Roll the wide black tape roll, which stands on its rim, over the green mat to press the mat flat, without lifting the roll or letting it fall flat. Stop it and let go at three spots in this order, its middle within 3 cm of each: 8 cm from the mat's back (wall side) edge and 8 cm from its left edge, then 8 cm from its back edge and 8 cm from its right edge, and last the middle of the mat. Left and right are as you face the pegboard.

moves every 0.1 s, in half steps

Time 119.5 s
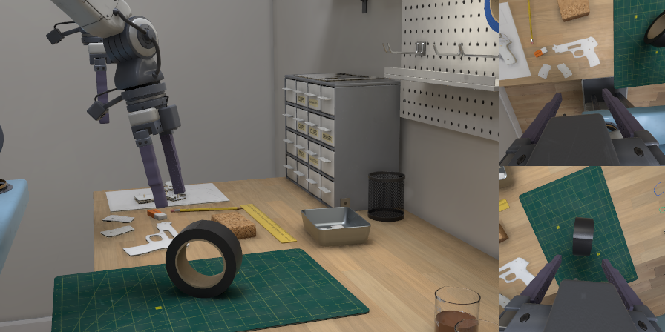C512 R463563498519598496480500402080e406462458 L424541563500600500522500403080e362460529

R486408503503500514500
R492428503503500512500
R496446500
R498468500500500506500
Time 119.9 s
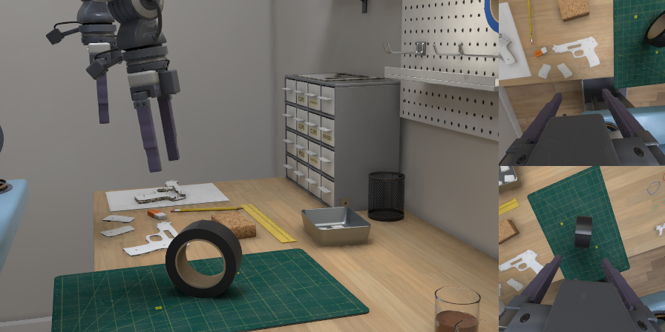C512 R461551499513599498480500402080e402461454 L424541563500600500522500403080e362460529

hold
hold
hold
hold
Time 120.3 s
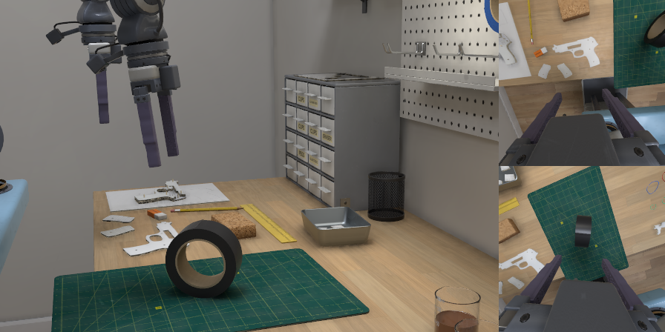C512 R461549499512599498480500402080e402461454 L424541563500600500522500403080e362460529

hold
hold
hold
hold
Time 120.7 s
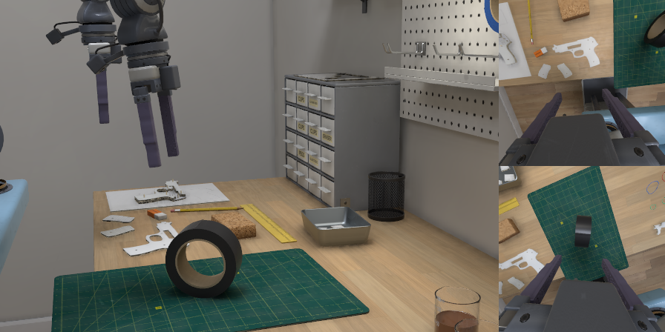C512 R461549499512599497480500402080e402461454 L424541563500600500522500403080e362460529

hold
hold
hold
hold
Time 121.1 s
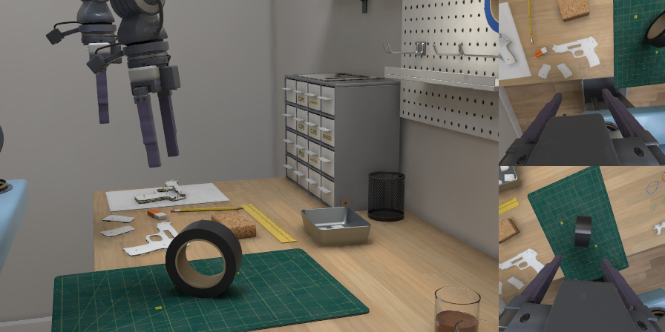C512 R461549499512599497480500402080e402461454 L424541563500600500522500403080e362460529

done
